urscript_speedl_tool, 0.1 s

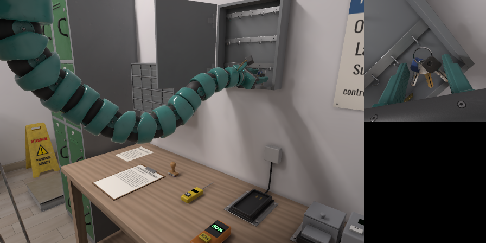R 322 68 984, 84 -1 55, 49 48 -73, 50. Camera 616, 0 26 97, 100 0 0

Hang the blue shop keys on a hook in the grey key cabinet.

speedl(in_tool([0.009, -0.020, 0.066, 0.00, 0.00, 0.00]), a=5)
rq_move(144)
